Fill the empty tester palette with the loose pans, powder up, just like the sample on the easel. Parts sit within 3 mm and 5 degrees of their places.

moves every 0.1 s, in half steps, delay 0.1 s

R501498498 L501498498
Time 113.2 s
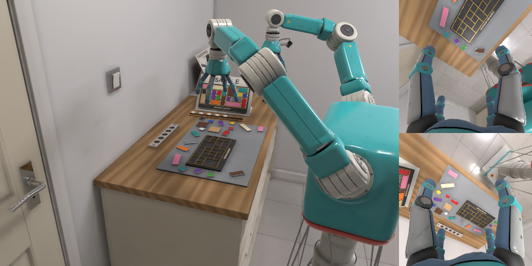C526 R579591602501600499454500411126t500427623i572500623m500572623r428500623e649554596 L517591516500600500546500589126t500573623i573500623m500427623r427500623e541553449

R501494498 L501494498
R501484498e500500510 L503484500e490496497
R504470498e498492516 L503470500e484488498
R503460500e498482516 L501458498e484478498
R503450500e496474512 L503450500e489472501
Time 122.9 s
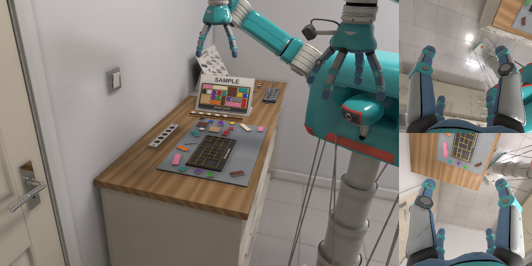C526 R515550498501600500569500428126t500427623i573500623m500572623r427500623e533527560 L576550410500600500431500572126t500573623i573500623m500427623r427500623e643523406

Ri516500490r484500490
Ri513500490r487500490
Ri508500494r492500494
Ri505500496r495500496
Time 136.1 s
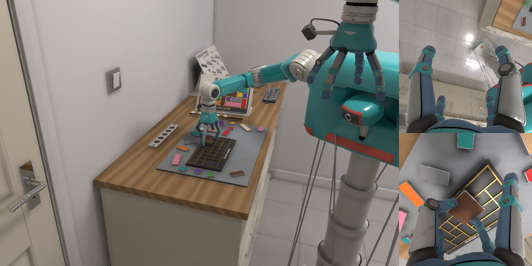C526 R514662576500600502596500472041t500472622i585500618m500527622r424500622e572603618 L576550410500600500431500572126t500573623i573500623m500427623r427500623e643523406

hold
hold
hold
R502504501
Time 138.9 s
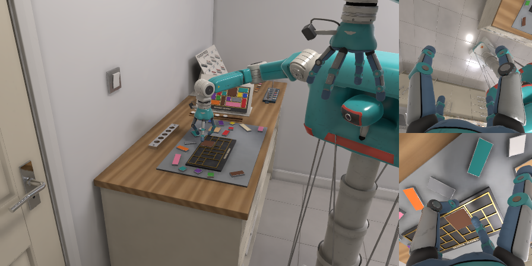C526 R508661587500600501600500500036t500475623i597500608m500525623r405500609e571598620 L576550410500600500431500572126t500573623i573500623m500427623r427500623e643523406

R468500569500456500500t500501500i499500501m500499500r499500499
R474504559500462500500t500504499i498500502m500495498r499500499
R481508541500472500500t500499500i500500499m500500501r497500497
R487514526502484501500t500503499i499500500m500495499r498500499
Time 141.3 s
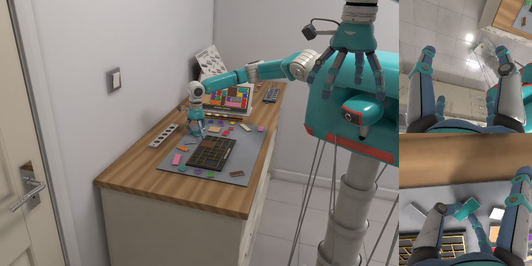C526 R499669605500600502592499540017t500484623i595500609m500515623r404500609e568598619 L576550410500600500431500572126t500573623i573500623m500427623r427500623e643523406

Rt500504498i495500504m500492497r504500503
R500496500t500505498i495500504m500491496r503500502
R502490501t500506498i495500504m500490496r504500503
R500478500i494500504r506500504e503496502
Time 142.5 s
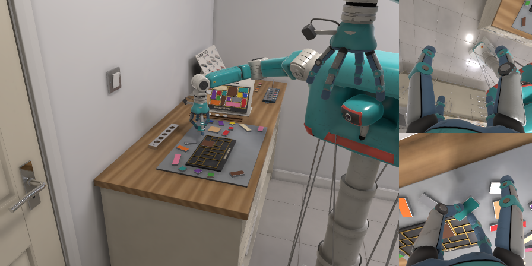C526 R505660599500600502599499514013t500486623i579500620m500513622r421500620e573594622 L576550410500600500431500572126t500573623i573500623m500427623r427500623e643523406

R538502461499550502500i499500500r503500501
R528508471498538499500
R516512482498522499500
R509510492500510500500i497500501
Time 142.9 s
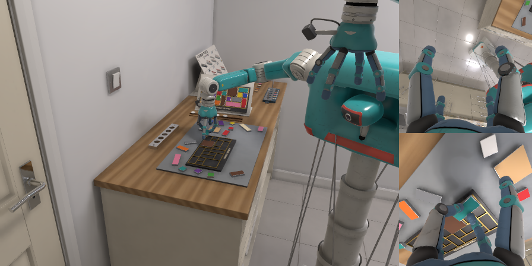C526 R513661591500600501597500477013t500486623i578500621m500512622r424500622e578599623 L576550410500600500431500572126t500573623i573500623m500427623r427500623e643523406

R505504497500504500500
hold
hold
hold
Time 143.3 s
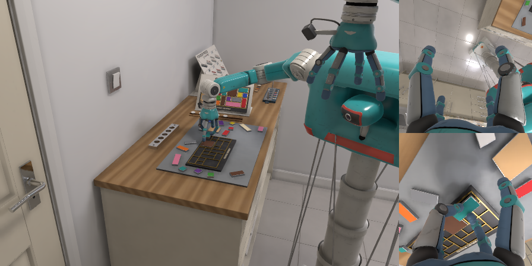C526 R515663589500600501596500472013t500486623i575500622m500512622r425500622e578600622 L576550410500600500431500572126t500573623i573500623m500427623r427500623e643523406

R502506501
R503512502500502500500
R503512502
R502508501
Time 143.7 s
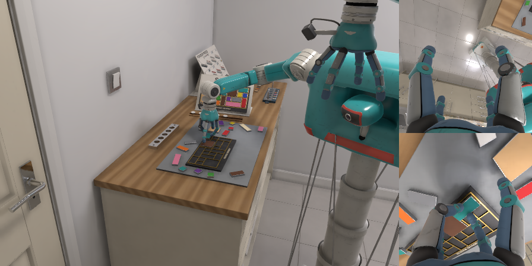C526 R515664590500600501596500472013t500486623i575500622m500512622r425500622e579601622 L576550410500600500431500572126t500573623i573500623m500427623r427500623e643523406

R500506500
R500504500
hold
hold
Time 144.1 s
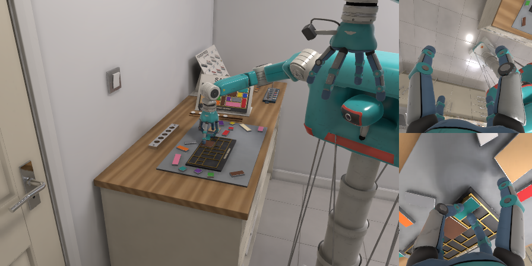C526 R515666590500600501596500472013t500487623i575500622m500513622r425500622e579602622 L576550410500600500431500572126t500573623i573500623m500427623r427500623e643523406

Rt500505497i502500499m500492496r498500499
Rt500501498i509500495m500497498r490500495
Rt500497500i515500492m500503500r486500492
Rt500495501i516500490m500505501r485500490
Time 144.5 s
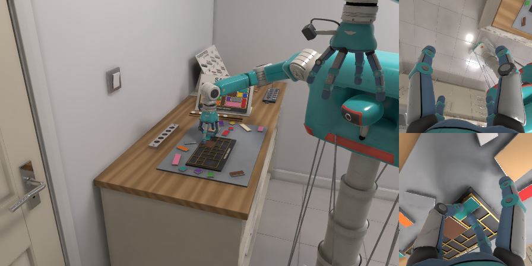C526 R515666590500600501596500472013t500486622i580500619m500513622r419500619e579602622 L576550410500600500431500572126t500573623i573500623m500427623r427500623e643523406

Ri512500491m500506502r488500491
Rt500495502i505500496m500504501
R500494500i505500496
R500484500t500497501i503500497r497500498
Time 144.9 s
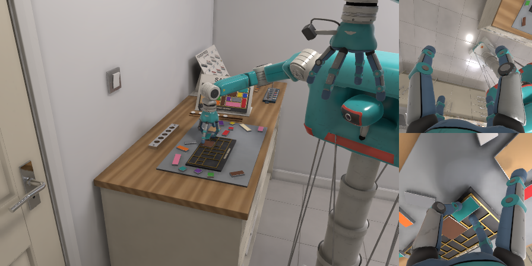C526 R515666590500600501596500472023t500482623i593500612m500518623r406500610e579602622 L576550410500600500431500572126t500573623i573500623m500427623r427500623e643523406

R506476505t500495500i503500497m500504500
R514472514500502500500t500497500
R527478527500504500500
R542488541500506500500
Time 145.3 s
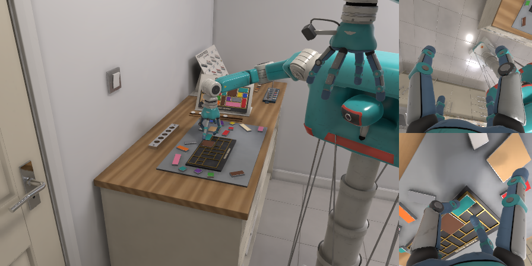C526 R516662591500600501596500471030t500477624i593500611m500521623r403500608e580600623 L576550410500600500431500572126t500573623i573500623m500427623r427500623e643523406

R556496555500506500500
R566498565500508500500
R564500561500508500500e582504509
R556504552500508500500e575528495
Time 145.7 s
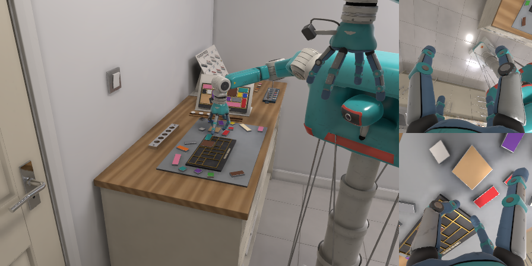C526 R529661603500600501594500466031t500477624i593500611m500522623r403500608e594596627 L576550410500600500431500572126t500573623i573500623m500427623r427500623e643523406

R541510538e558538487
R524514524501504498500e536534487
R511512511e515522491
hold
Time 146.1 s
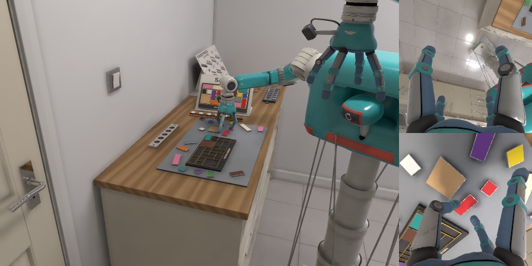C526 R536663610500600501593500462031t500477624i593500611m500522623r403500608e606603626 L576550410500600500431500572126t500573623i573500623m500427623r427500623e643523406

R502500501
hold
hold
R501510493500496500500
R501522488
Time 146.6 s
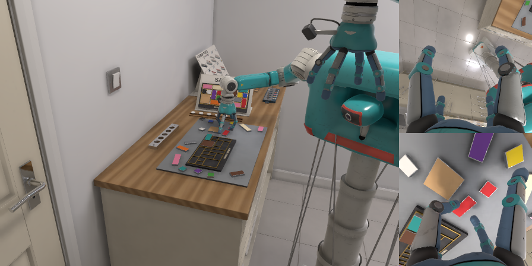C526 R537664610501600501593500462031t500477624i593500611m500522623r403500608e607604625 L576550410500600500431500572126t500573623i573500623m500427623r427500623e643523406

R502524491499496502500
R501516498
R502508501500500500500
R500504500t500506500m500496500
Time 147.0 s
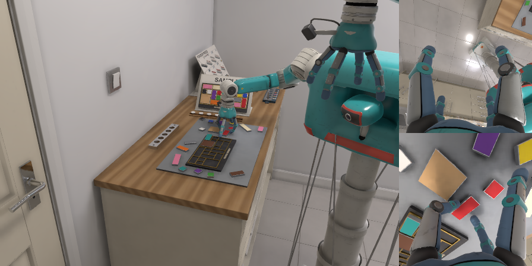C526 R537668609500600501594500465031t500477624i593500611m500522623r403500608e607606624 L576550410500600500431500572126t500573623i573500623m500427623r427500623e643523406

Rm500495500
Rt500506499m500495500
Rt500506500m500495500
Rt500503499m500499499
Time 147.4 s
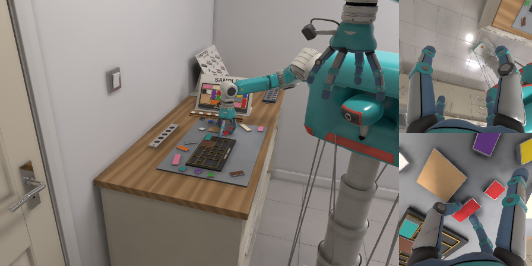C526 R537669609500600501593500464022t500483624i593500611m500518623r403500608e607606624 L576550410500600500431500572126t500573623i573500623m500427623r427500623e643523406

Rt500504498i502500498m500494497r501500501
Rt500506496i500500499m500490495r503500503
Rt500505497i498500501m500491496r505500504
R502498501t500504498i498500502m500493497r505500504
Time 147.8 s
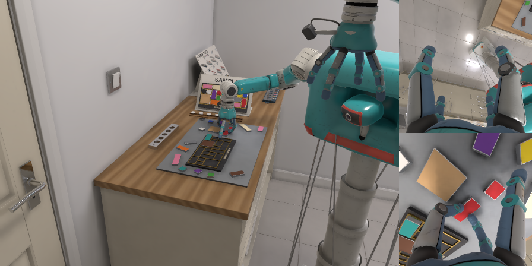C526 R537669609500600501593500464013t500488622i591500613m500514622r405500610e607606624 L576550410500600500431500572126t500573623i573500623m500427623r427500623e643523406

R502492501t500504498i498500501m500492497r505500504
R500484500t500505498i498500501m500491496r505500504
R500472500i497500502r505500504
R500464500500498500500i494500504r506500504
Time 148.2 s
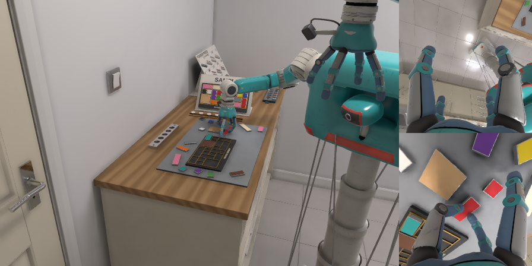C526 R537667608500600501593500464013t500487622i587500615m500514622r411500615e607606624 L576550410500600500431500572126t500573623i573500623m500427623r427500623e643523406

R500462497500490500500r503500502
R499468492500480500500i495500503r502500501
R500480484500464500500r503500501
R497492478500450500500e491504498
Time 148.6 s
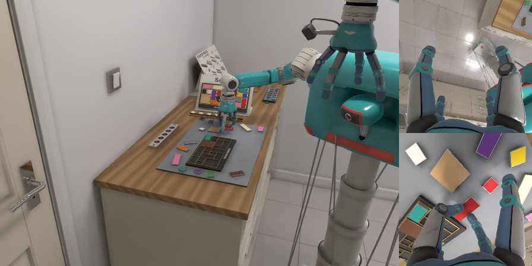C526 R537660607500600501597500475013t500487622i582500619m500513622r416500618e606602626 L576550410500600500431500572126t500573623i573500623m500427623r427500623e643523406

R495498473500436500500i498500501r504500502e489514494
R496500469498428499500i498500501r506500503e484504498
R495498468498424499500
R493496467500424500500i498500501r505500502
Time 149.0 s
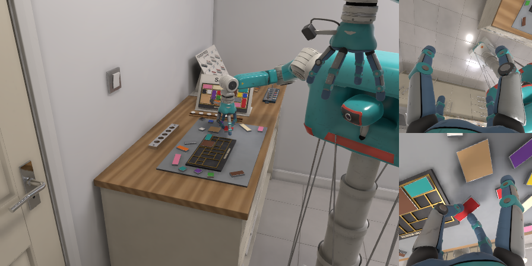C526 R536660601501600501597499522013t500487622i580500620m500513622r421500620e604602626 L576550410500600500431500572126t500573623i573500623m500427623r427500623e643523406

R496498466500424500500
R498498468500424500500
R496496469500424500500
R496498469500426500500
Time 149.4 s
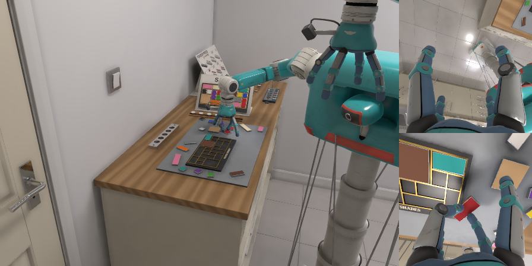C526 R535660594500600501570499572013t500487622i579500621m500513622r425500622e599597628 L576550410500600500431500572126t500573623i573500623m500427623r427500623e643523406

R495500473498436499500
R497504478498450499500
R498508486500466500500
R499512492500480500500
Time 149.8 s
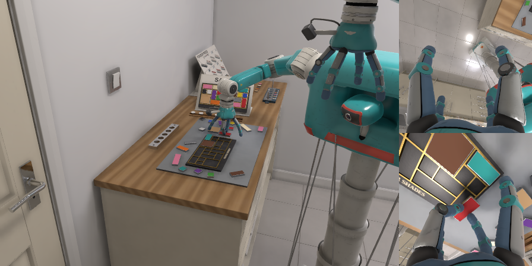C526 R534661589501600501533499594013t500487622i579500621m500513622r425500622e593593628 L576550410500600500431500572126t500573623i573500623m500427623r427500623e643523406

R500508497
hold
hold
hold
R501504498
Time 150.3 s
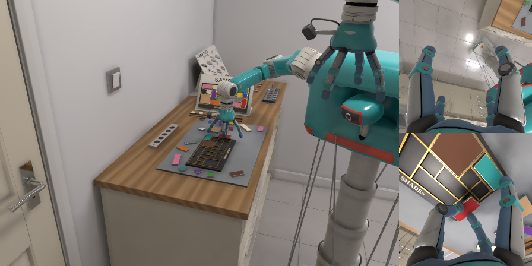C526 R534663588501600501528499596013t500487622i579500621m500513622r425500622e592593628 L576550410500600500431500572126t500573623i573500623m500427623r427500623e643523406

R501512496500502500500
R500512497
R500508500
R502506501
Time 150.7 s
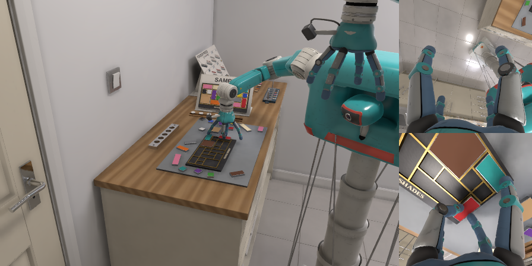C526 R534665587501600501529499596013t500487622i579500621m500513622r425500622e591595627 L576550410500600500431500572126t500573623i573500623m500427623r427500623e643523406

R502504501
R500502500
hold
hold
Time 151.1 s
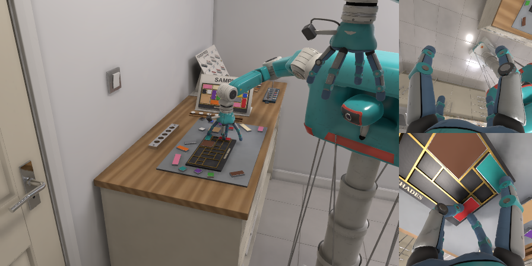C526 R534666587500600501529499596013t500487622i579500621m500513622r425500622e591595627 L576550410500600500431500572126t500573623i573500623m500427623r427500623e643523406

R502498501r499500500
Rt500503498i502500499m500495497r494500497
Rt500499500i510500494m500501500r488500494
Rt500495501i510500494m500504502r483500489
Rt500495501i515500489m500505502r488500492
Ri509500493r490500492
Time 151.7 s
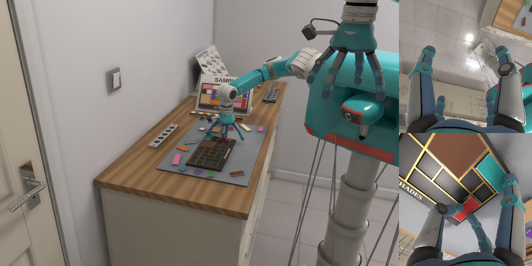C526 R534666587500600501529499596015t500485622i586500617m500514622r414500616e591595627 L576550410500600500431500572126t500573623i573500623m500427623r427500623e643523406

R500496500i507500494
R500488500
R502478501t500496500m500504500
R499472512m500504500
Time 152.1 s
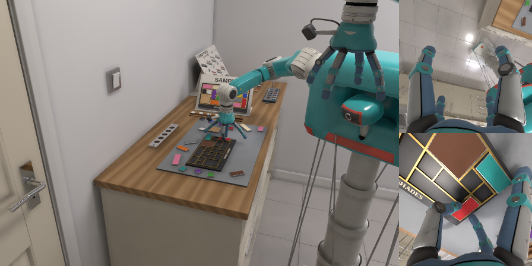C526 R534665587501600501529499596023t500482623i595500609m500518623r405500609e591595627 L576550410500600500431500572126t500573623i573500623m500427623r427500623e643523406

R493472525e512494504
R488482544m500502500e523514500
R486494563500498500500e527518498
R479498578e518510499
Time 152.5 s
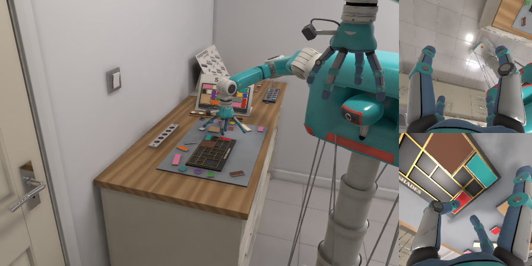C526 R532661592501600501529499596030t500478623i596500608m500522623r405500609e594594628 L576550410500600500431500572126t500573623i573500623m500427623r427500623e643523406

R477498587500498500500e515516497
R478500589500496500500e508516496
R477500591e500500500
R475498593502496501500e489492501
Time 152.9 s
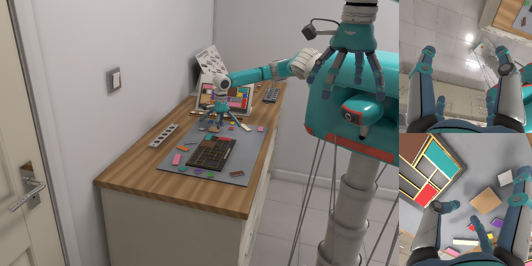C526 R528661610501600501527499596031t500478623i596500608m500522623r404500609e597597627 L576550410500600500431500572126t500573623i573500623m500427623r427500623e643523406

R475496590
R475498590500498500500
R476498588500496500500
R481502576
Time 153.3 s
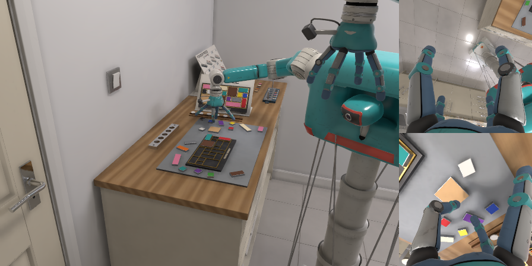C526 R522661630500600501525499597031t500478623i596500608m500522623r404500609e594595628 L576550410500600500431500572126t500573623i573500623m500427623r427500623e643523406

R484506559
R490510538
R494512523502498501500
hold
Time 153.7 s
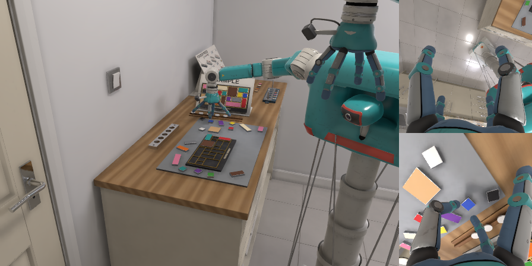C526 R519662643500600501523499597031t500478623i596500608m500522623r404500609e588595627 L576550410500600500431500572126t500573623i573500623m500427623r427500623e643523406

hold
hold
hold
R503512502
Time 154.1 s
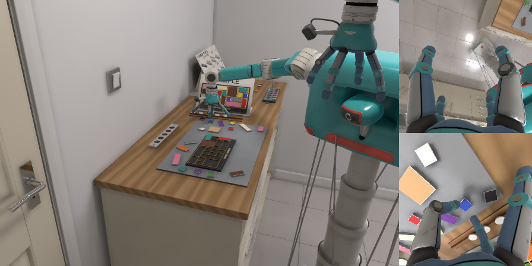C526 R518663644500600501522499597031t500478623i596500608m500522623r404500609e587596627 L576550410500600500431500572126t500573623i573500623m500427623r427500623e643523406

R506526502500498500500
R504526501
R502516501
R502508501
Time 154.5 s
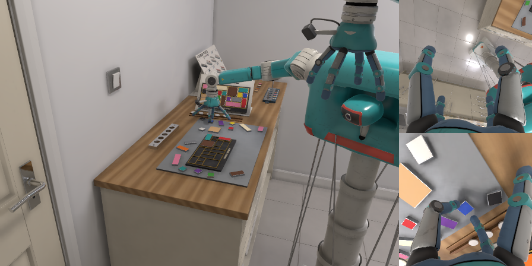C526 R519668644500600501522499598031t500478623i596500608m500522623r404500609e587597626 L576550410500600500431500572126t500573623i573500623m500427623r427500623e643523406

R500504500
R500500500
hold
Rt500504500m500495500r499500500
Rt500505500
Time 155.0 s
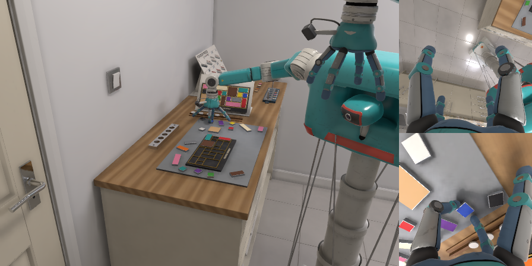C526 R519669644500600501522499598031t500478623i596500608m500522623r404500609e587598626 L576550410500600500431500572126t500573623i573500623m500427623r427500623e643523406

Rt500505500m500494500
Rt500505500m500494500
Rt500505500m500494500
Rt500503498i499500501m500495497
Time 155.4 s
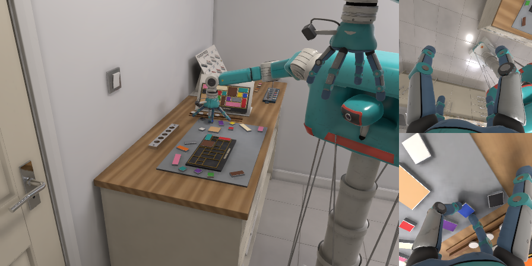C526 R519669644500600501522499598021t500483624i596500608m500517624r403500608e587598626 L576550410500600500431500572126t500573623i573500623m500427623r427500623e643523406

Rt500505496i496500504m500491494r503500502
Ri495500504r505500504
Rt500505498i495500504m500492497r505500504
Rt500506499i495500504m500491497r505500504
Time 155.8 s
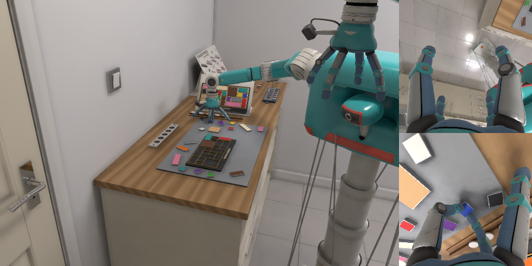C526 R519669644500600501522499598013t500486621i594500610m500513621r406500610e587598626 L576550410500600500431500572126t500573623i573500623m500427623r427500623e643523406

R500498500t500507498i495500504m500490496r505500504
R500494500i494500504r506500504
R502486501i494500504r506500504
R502472501i495500503r506500504e505494504
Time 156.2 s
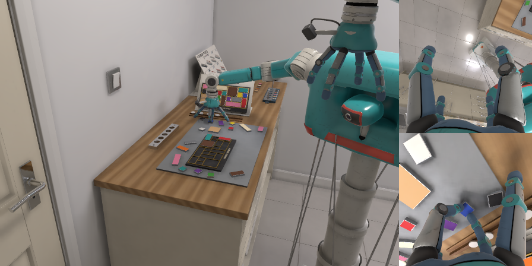C526 R519668644500600501522499598013t500487622i587500616m500513622r412500615e587598626 L576550410500600500431500572126t500573623i573500623m500427623r427500623e643523406

R501462498i495500503r506500503
R501464488r506500503
R501470473
R503480451500502500500i497500501r505500502
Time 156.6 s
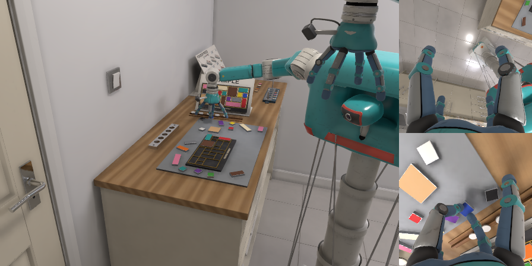C526 R519663644500600501522499598013t500487623i582500619m500513622r419500619e589595627 L576550410500600500431500572126t500573623i573500623m500427623r427500623e643523406

R506492431
R508498415498504499500
R508498402498504499500i497500501
R508498397500504500500e504516495
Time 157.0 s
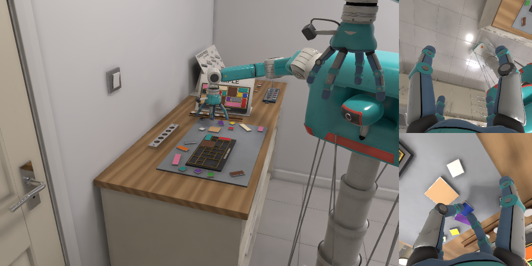C526 R520660629500600501523499597013t500487623i578500621m500513622r424500621e592595628 L576550410500600500431500572126t500573623i573500623m500427623r427500623e643523406

R509498398500504500500e498520493
R508496397
R508498399498502499500
R507500414500504500500
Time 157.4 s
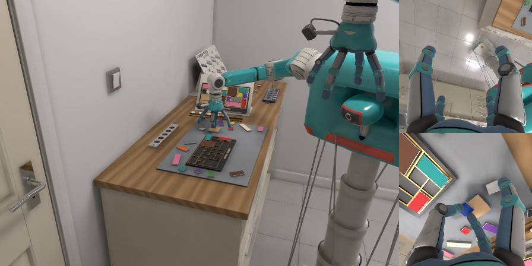C526 R522660607500600501526499597013t500487623i576500621m500513622r425500621e591598626 L576550410500600500431500572126t500573623i573500623m500427623r427500623e643523406

R506504431
R505510455
R503512474497500500500
hold
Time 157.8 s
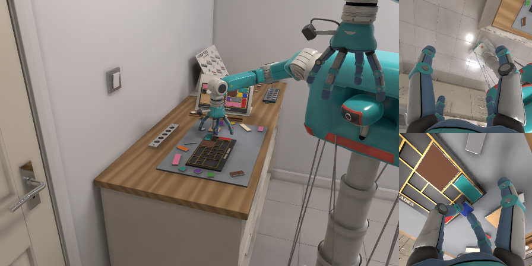C526 R523661592500600502528498596013t500487623i576500621m500513622r425500621e587601625 L576550410500600500431500572126t500573623i573500623m500427623r427500623e643523406

R501500498
hold
hold
R500506503500502500500
R500510503500504500500
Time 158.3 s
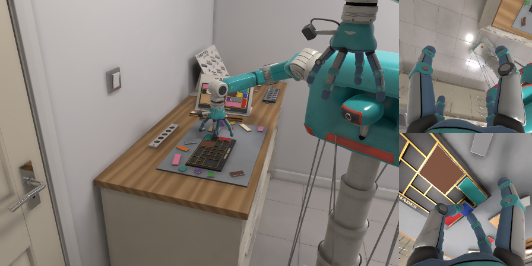C526 R523663590500600501528499596013t500487623i576500621m500513622r425500621e587601624 L576550410500600500431500572126t500573623i573500623m500427623r427500623e643523406

R500510503
R500508503
R502506501
R500504500
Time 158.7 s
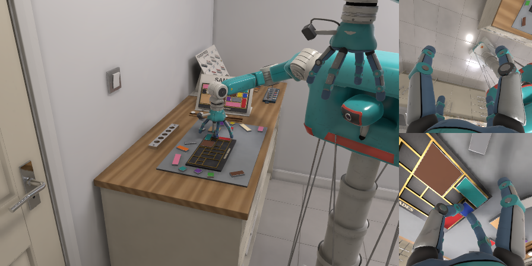C526 R523665591500600501529499596013t500487623i576500621m500513622r425500621e587603624 L576550410500600500431500572126t500573623i573500623m500427623r427500623e643523406

hold
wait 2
Rt500505497i501500500m500491496r498500500
Rt500501499i508500496m500497498r492500496
Rt500497500i515500491m500503500r486500492
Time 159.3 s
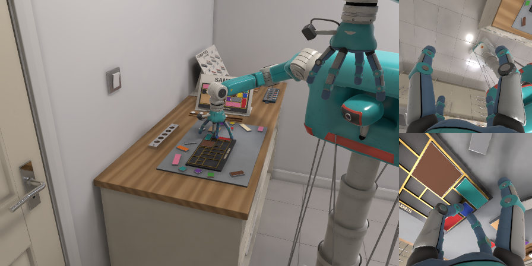C526 R523666591500600501529499596013t500486623i576500621m500513622r424500621e587603624 L576550410500600500431500572126t500573623i573500623m500427623r427500623e643523406

Rt500496501i515500491m500506501
Rt500496501i511500492r489500492
Ri508500494r491500493
R502492501
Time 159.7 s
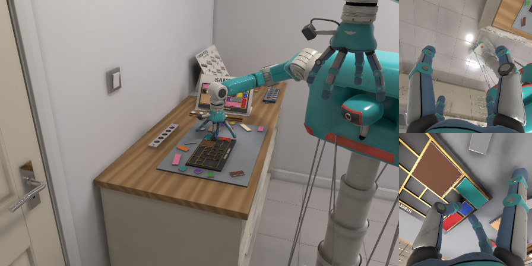C526 R523666591500600501529499596021t500482623i593500611m500517623r409500613e587603624 L576550410500600500431500572126t500573623i573500623m500427623r427500623e643523406

R502484501
R501476506t500492500m500508500
R500474516t500484500m500516500
R501480534t500483500m500518500
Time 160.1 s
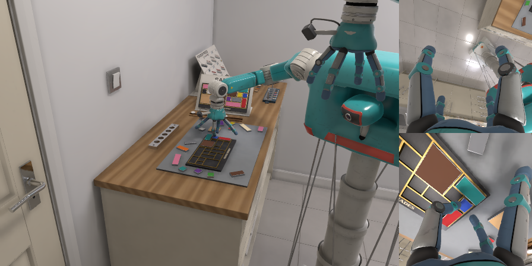C526 R523663592500600501529499596031t500477623i596500609m500522623r404500609e587602624 L576550410500600500431500572126t500573623i573500623m500427623r427500623e643523406

R502490555m500513500
R501496572e527492508
R501498582500498500500e525492507
R502500581e521492506
